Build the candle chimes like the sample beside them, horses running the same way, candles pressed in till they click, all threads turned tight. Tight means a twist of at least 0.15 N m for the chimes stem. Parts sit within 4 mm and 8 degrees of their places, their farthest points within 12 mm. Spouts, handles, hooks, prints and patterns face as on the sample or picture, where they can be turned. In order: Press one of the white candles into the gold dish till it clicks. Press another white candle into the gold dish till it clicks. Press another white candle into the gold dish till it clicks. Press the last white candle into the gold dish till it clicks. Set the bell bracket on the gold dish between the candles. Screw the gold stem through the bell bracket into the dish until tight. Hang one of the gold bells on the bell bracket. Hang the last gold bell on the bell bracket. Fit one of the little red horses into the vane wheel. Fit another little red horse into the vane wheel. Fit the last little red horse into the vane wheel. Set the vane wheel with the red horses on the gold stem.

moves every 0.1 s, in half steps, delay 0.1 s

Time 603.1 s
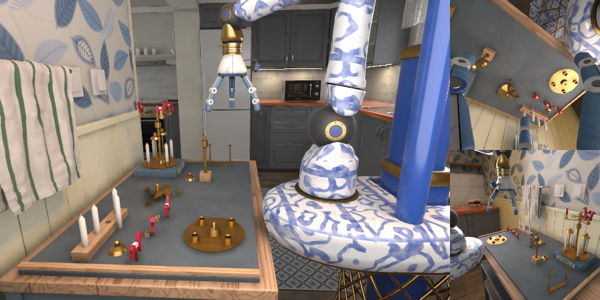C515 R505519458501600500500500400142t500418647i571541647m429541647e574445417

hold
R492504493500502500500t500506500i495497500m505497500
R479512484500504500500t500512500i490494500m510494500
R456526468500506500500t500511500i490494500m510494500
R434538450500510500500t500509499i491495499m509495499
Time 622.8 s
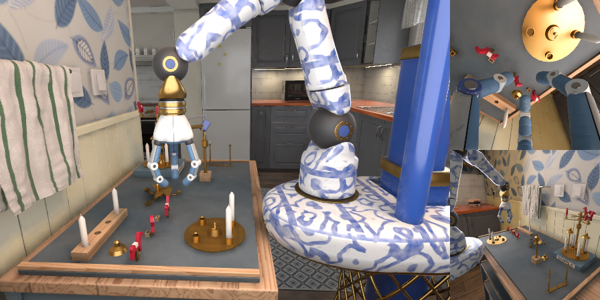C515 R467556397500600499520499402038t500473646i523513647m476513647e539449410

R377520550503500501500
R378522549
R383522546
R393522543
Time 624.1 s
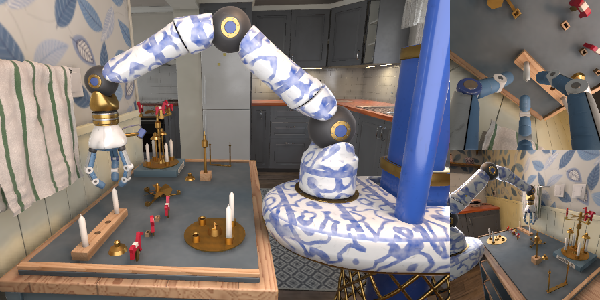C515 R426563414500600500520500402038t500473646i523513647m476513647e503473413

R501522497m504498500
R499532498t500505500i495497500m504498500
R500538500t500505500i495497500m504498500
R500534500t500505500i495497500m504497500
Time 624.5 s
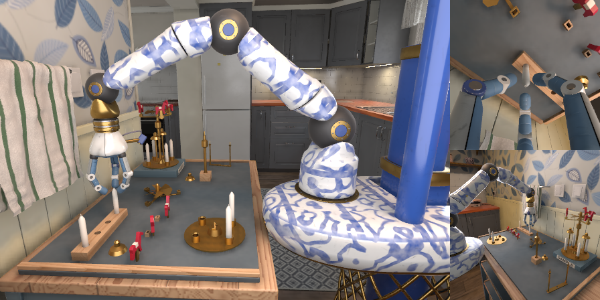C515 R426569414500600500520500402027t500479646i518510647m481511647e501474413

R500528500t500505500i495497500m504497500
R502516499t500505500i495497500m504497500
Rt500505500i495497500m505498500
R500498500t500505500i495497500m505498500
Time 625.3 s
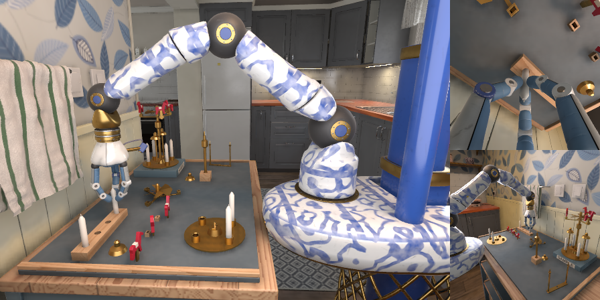C515 R426573414500600500520500402010t500487647i510506647m488507647e500476413

R500466500t500513493i483490489m517491489
R504450500m516491490
R515442498499502498500
R544446493
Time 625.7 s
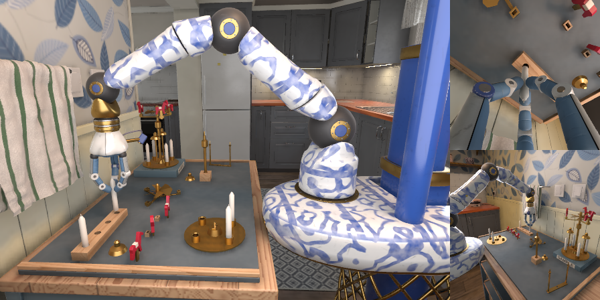C515 R426566414500600500520500402007t500489646i509505646m489506646e502473413

R575456489500504500500
R599472484500506500500e581434488
R612484482499506498500e588438489
R619496482499506498500
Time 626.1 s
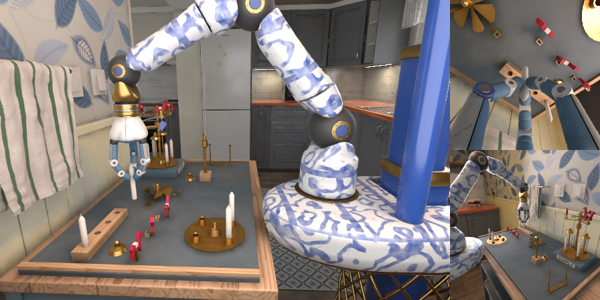C515 R443558411499600500516500401007t500489646i509505646m489506646e515462412

R622504483499506498500
R621512481501506497500
R616518482501506497500
R604524484501506497500
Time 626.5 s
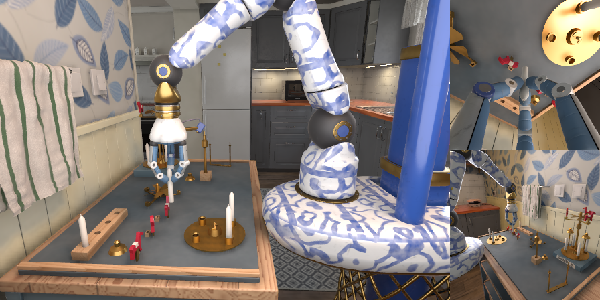C515 R468559407499600500512500401007t500489646i509505646m489506646e534451411

R587528487499504498500
R557528491499502498500
R528524496
R509516499
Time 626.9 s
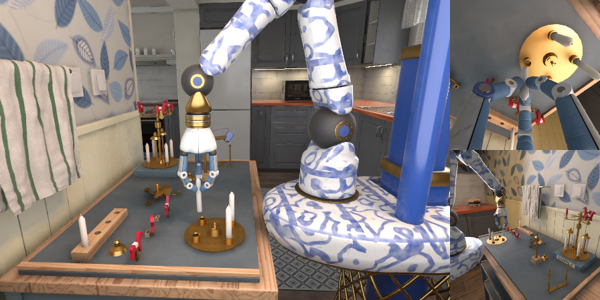C515 R484564405499600500509500400007t500489646i509505646m489506646e545447412

hold
hold
R500498500
hold
R503502498501502502500
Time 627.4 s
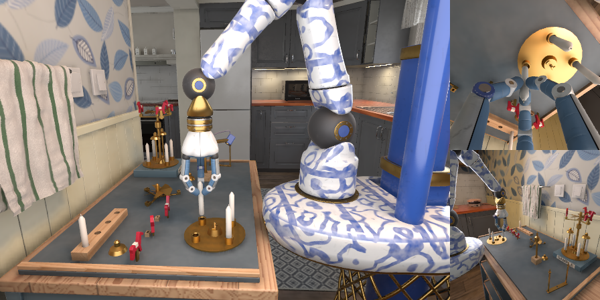C515 R484566405500600500509500400007t500489646i509505646m489506646e544448412

R507508496501502506500
R507514496
R504520500
R500522500
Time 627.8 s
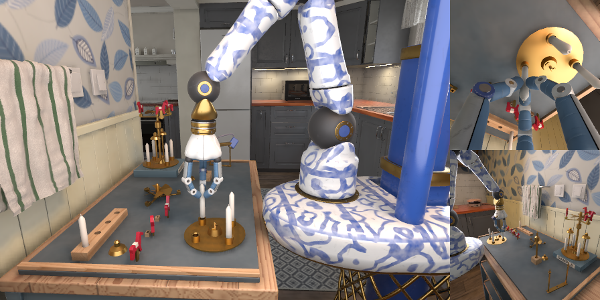C515 R486568404497600500509500400007t500489646i509505646m489506646e545447412

R500522500
R500520500
R500518500
R500518500
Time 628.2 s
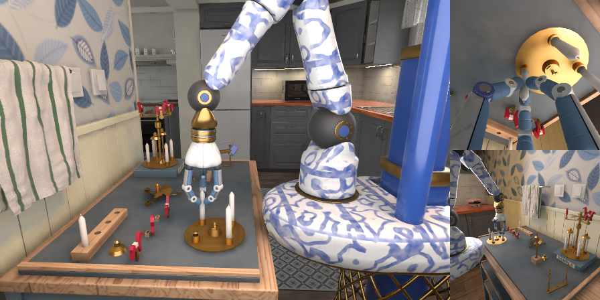C515 R485572404497600500508500400007t500489646i508505646m489506646e541449411

R503522501
R503522501
hold
R501510502
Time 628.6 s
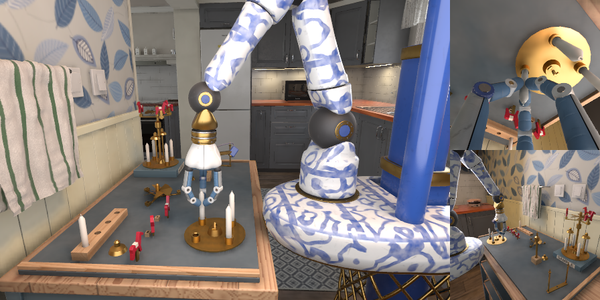C515 R485573404496600500508500400006t500489645i508505645m488506645e540449411

R501502502
R500496500
R502492499
R502492499
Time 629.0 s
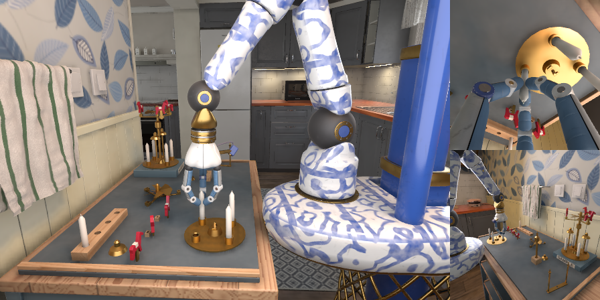C515 R485572404497600500508500400007t500489646i508505646m488507646e541449411

hold
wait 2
Rt500506497i492495495m508495496
Rt500499500i499500500m501500500
Ri501500500m499500500
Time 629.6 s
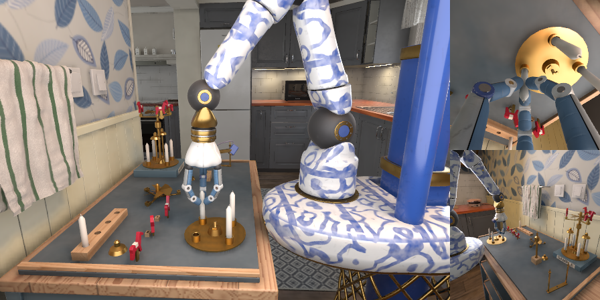C515 R486572404497600500508500400008t500488646i508505646m488506646e542448411

R501494502t500499500i501501500m499501500
R501478502t500499499i502501499m499501499
R500460500t500498499i502501499m498501499
R497440499t500492500i509506500m493504500
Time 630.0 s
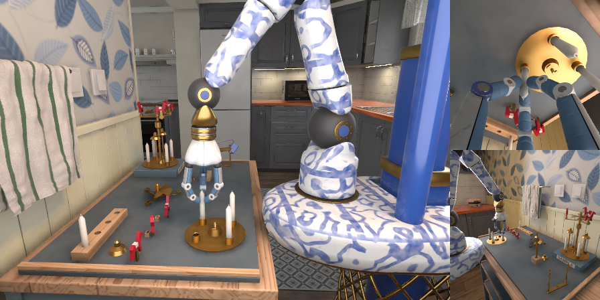C515 R486570404497600500508500400012t500486646i510506647m486508647e543448411

R491430496t500488501i513508501m489506501
R465438483t500489501m492505501
R434454469i507504500
R403474456
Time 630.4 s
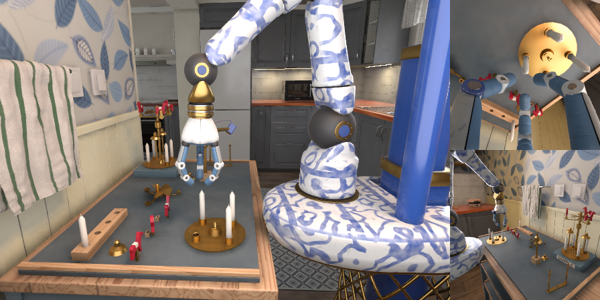C515 R483557403497600500508500400034t500475647i521512647m478513647e550446413

R386488450499500498500
R380500447499500498500
R379508445499500498500
R379516445e397562460
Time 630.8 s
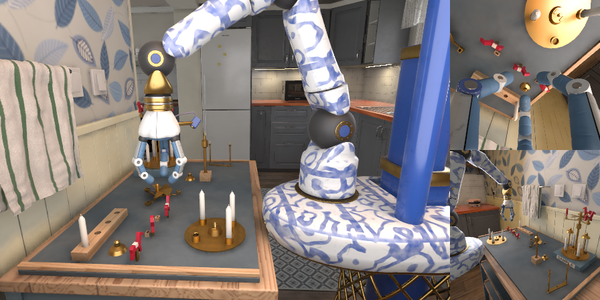C515 R460553393499600500508500400039t500473647i524514646m476513647e532452408

R381522446
R387528447498500501500
R397534453
R427536468
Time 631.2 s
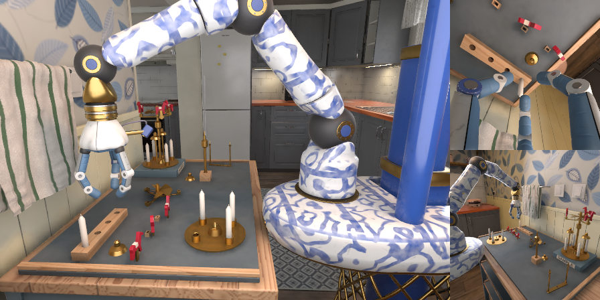C515 R435557382501600500508500400039t500473647i524514646m476513647e510468400

R454532480499500503500
R479518491
hold
hold
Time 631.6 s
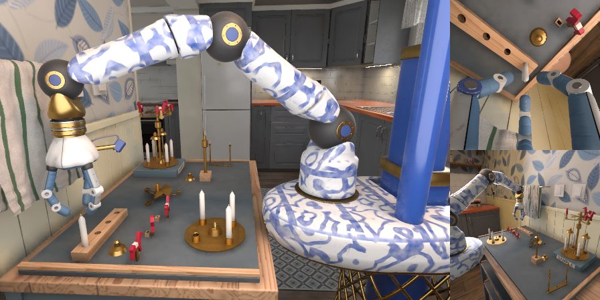C515 R424563377501600500508500400039t500473647i524514646m476513647e500479397

R500500500
R500502500t500503500i498499500m503498500
R500512500t500505500i496498500m505497500
R500522500t500505500m505497500
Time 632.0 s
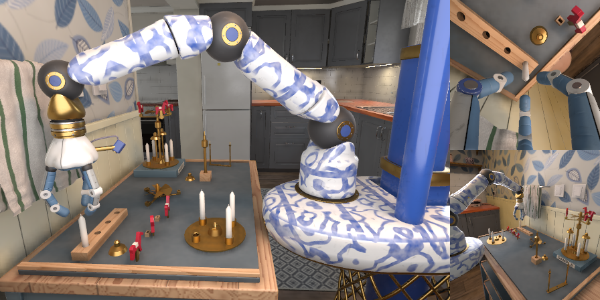C515 R424563377500600500508500400038t500473647i523514646m477513647e500479397

R500532500t500505500i496498500m505497499
R500538500t500505500i496497500m505497499
R501536502t500505500i496497500m505497500
R500528500t500505500i496497500m504498500
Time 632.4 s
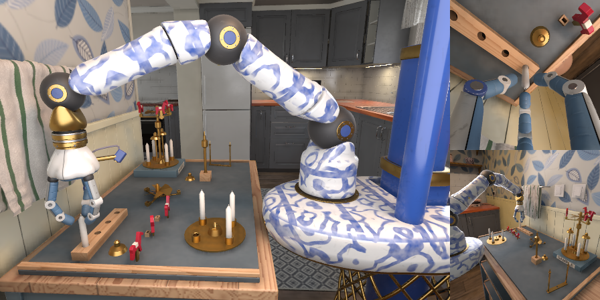C515 R424570377500600500508500400026t500480647i519511646m483510647e499481396

R500516500t500505500i496498500m504498500
Rt500505500i496498500m505497500
Rt500505500i496498500
Rt500505500i496498500m505497500
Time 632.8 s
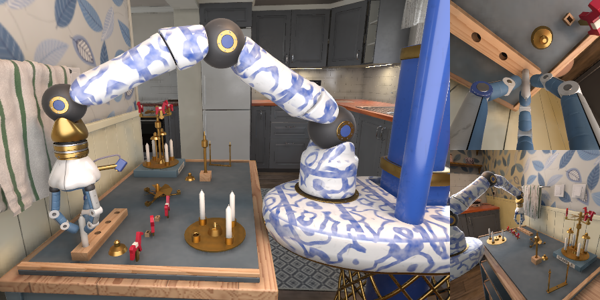C515 R424574377500600500508500400014t500486647i514508647m488507647e498482396

Rt500505500i496497500m505497500
R502496499t500503498i496497497m505497497
R502482499t500508495i489494493m511494492
R501466502t500512492i484491489m516491488
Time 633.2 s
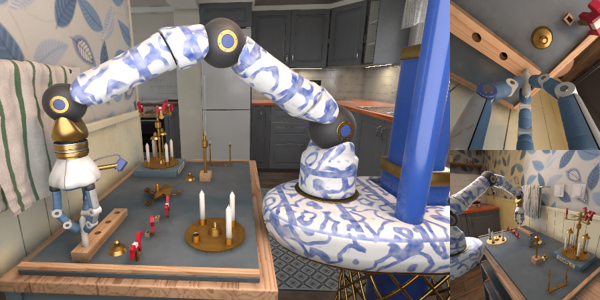C515 R424573377500600500508500400009t500489648i513507647m490506648e498482396

R505450501t500513493i484491490
R515442503500504500500
R542446506500512500500t500511494
R571456512500518500500
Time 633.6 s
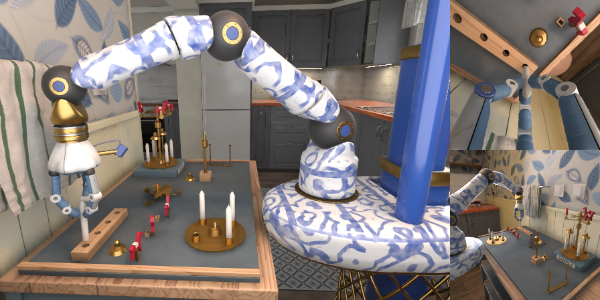C515 R425564377500600500507500400007t500490646i512507646m491505646e501477397

R599470515500524500500
R614484518501530497500
R622496520501532497500
R622504520499532498500
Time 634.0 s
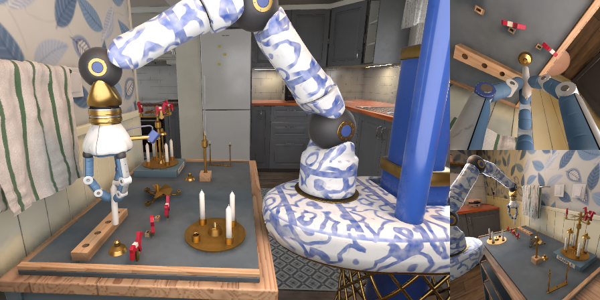C515 R444557380499600500491500400007t500490646i512507646m491505646e517462400

R624512519499532498500
R617518518501530497500
R606524515501526497500
R587528515501522497500
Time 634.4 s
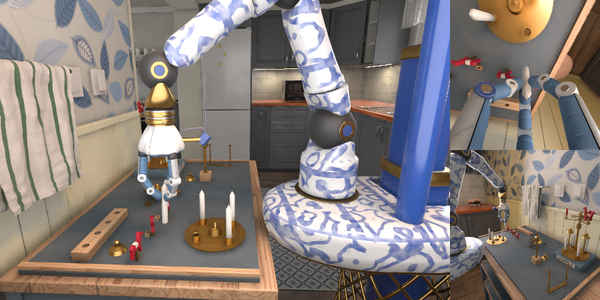C515 R470559384499600500468499405007t500490646i512507646m491505646e535451404

R556528509501514497500
R528524505501508497500
R510516501
hold
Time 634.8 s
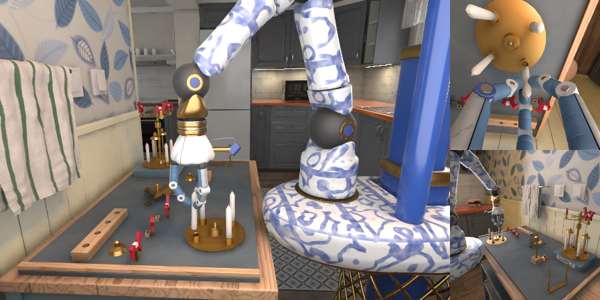C515 R483565386499600500458500409007t500490646i512507646m491505646e541449405

hold
hold
R499502503498500497500m515493491
R498506504497500495500
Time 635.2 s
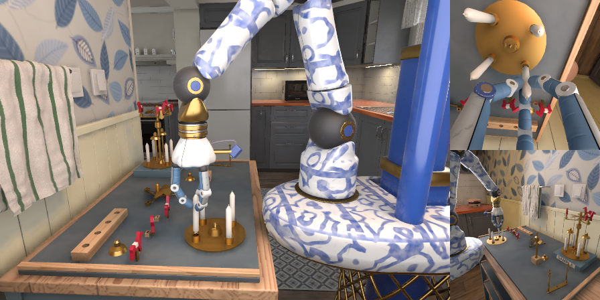C515 R483566386500600500457500410007t500490646i512507646m491505646e541449405

R498512504
R499520503
R501524502
R500522500
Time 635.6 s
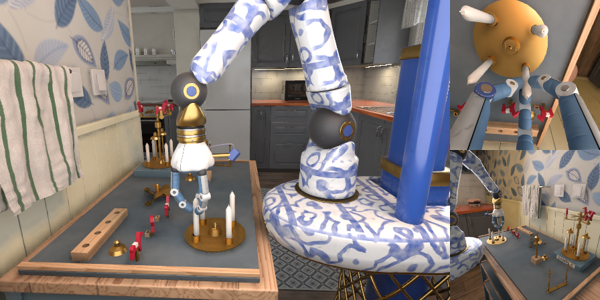C515 R483569386502600499457500410007t500490646i512507646m491505646e538450405

R500520500e490506487
R502518499
R500518500
R503522501
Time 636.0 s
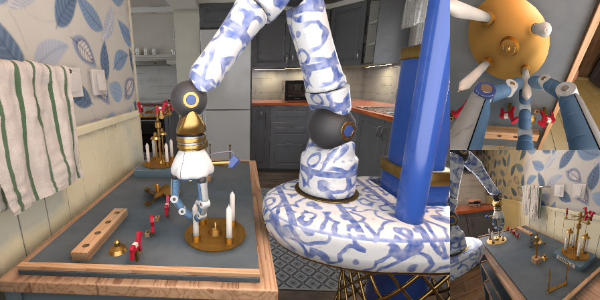C515 R482572386502600499457500410007t500490646i511507646m491505646e536451403

R503522501m515491490
R503518501
R503510501
R503502501
R503496501
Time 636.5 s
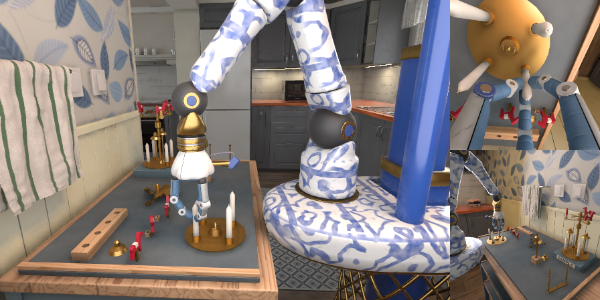C515 R482573386502600499457500409006t500490645i511507645m491505645e536451402

R503492501
R503492501
hold
hold
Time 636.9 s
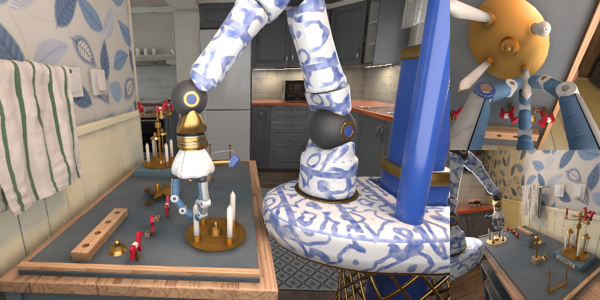C515 R483572386502600499457500410007t500490646i512507646m491505645e536451403

hold
Rt500506497i492495496m508496496
Rt500501500i499500500m501500500
R500496500t500499500i501500500m499500500
R500494500t500498499i501501499m499500499
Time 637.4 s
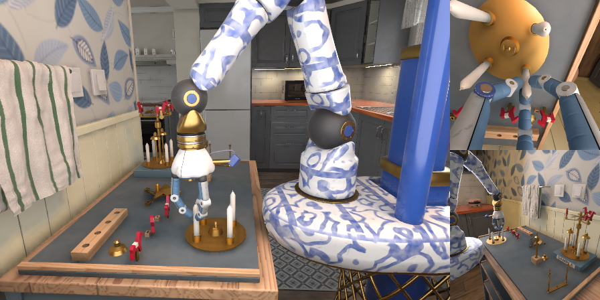C515 R483572386502600499457500410010t500489646i513508647m490506646e537451403

R500478500t500498499i501500499m499501499
R501460502t500497499i502501499m498501499
R500432507t500494501i504502500m495503500
R500408516i504502501
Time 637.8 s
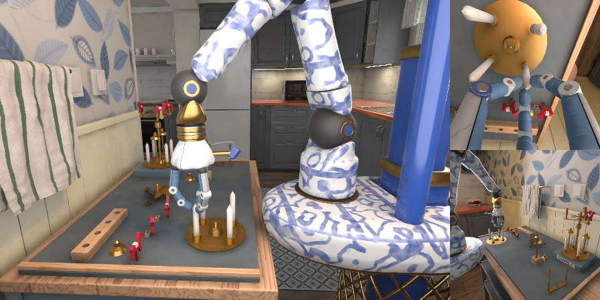C515 R483566386502600499458500409014t500486645i515509645m488506645e539450404

R501396541t500496501i502501501m496503501
R499400567500498500500i500500501
R499416591500496500500
R501434606502496499500
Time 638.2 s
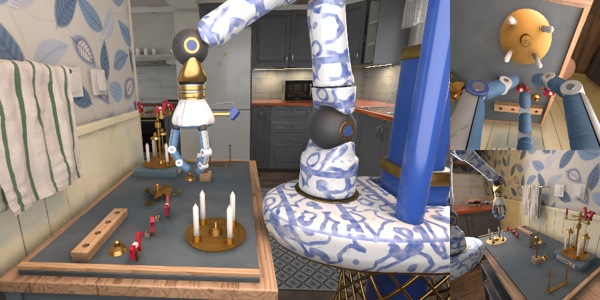C515 R483545397501600498458499409023t500481646i517510647m484509646e552446411

R499448616502496499500
R501460622502496499500
R500470625502496499500
R499478627502496499500
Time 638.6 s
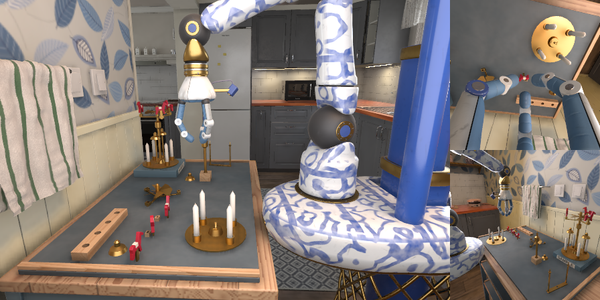C515 R483534421502600498461499408023t500481646i517510647m483510646e559445416

R497484628503496501500
R500490629503496501500
R500496629503496501500
R500500629503496501500
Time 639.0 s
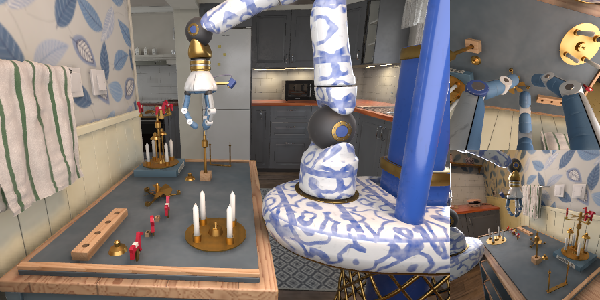C515 R483531447501600498464499407023t500481646i517510647m483510646e555446418

R500506629503494501500
R500510629
R498514630504496500500
R499516627504496500500
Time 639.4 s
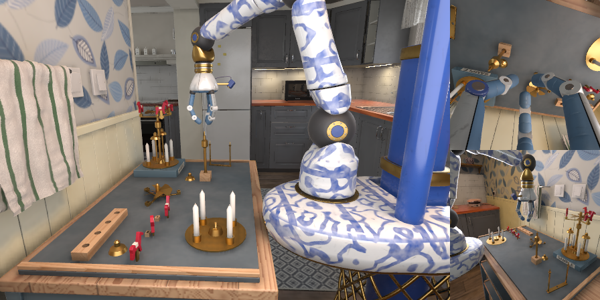C515 R483532474501600498467499406023t500481646i517510647m483510646e544448423

R499522627503496501500
R499526627501496502500e431542560
R499532627503494501500
R500538625
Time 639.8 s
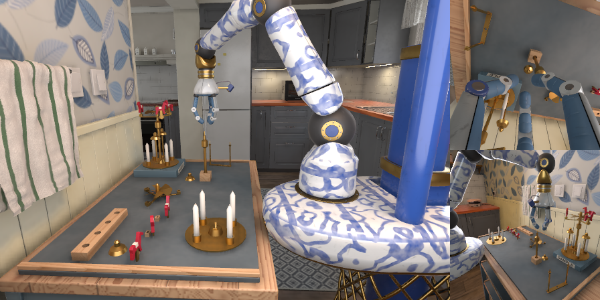C515 R483536500501600498470499405023t500481646i517510647m483510646e529455434

R501548622503496501500
R499556616501496502500
R499566602501496502500
R499574583
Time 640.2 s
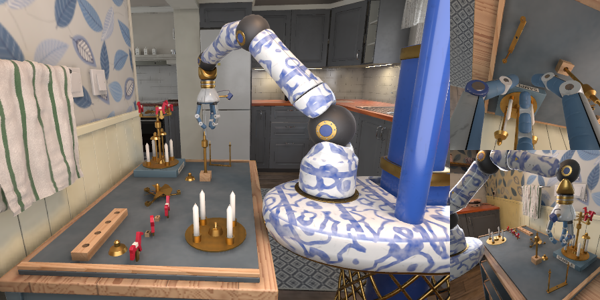C515 R483546525501600499473499404023t500481646i517510647m483510646e519468452

R500566553503498501500
R499550526
R498528508
hold
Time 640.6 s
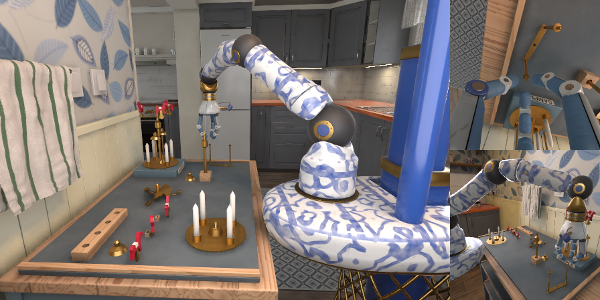C515 R483558535501600499474499403023t500481646i517510647m483510646e516479462

R500502500501500502500
hold
hold
R498508497500498500500
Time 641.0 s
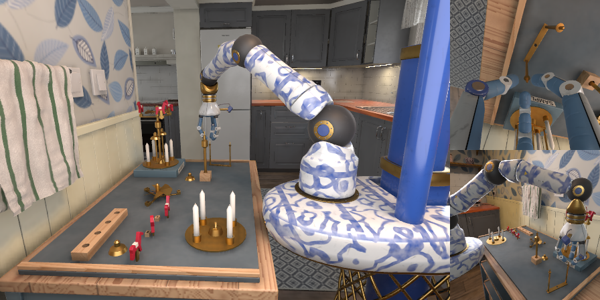C515 R483559535500600499474499403023t500481646i517510647m483510646e516479463

R497518495500496500500
R497526495e488508495
R499530498
R500528500
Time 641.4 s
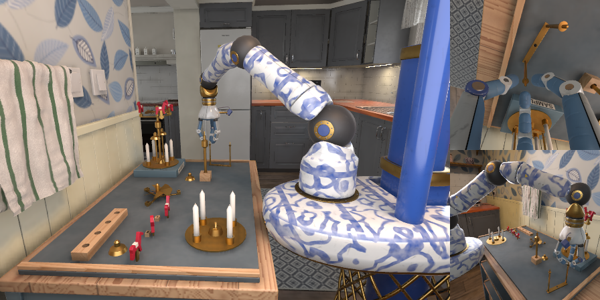C515 R482563534500600499476499403023t500481646i517510647m483510646e515480462

R500524500
R500512500
hold
hold
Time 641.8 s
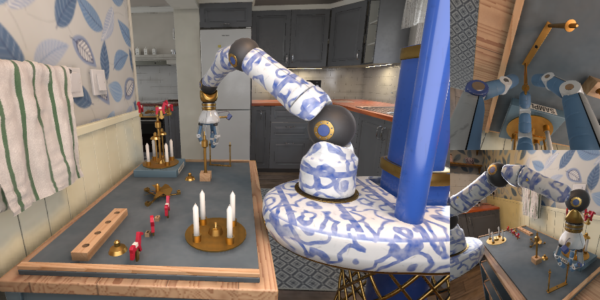C515 R482567534500600499476499403023t500481646i517510647m483510646e514482463

R500500500
Rt500502500i497498500m502499500
Rt500505500i495497500m504498500
hold
Rt500505500i495497500m504498500
Rt500505500i495497500m504498500
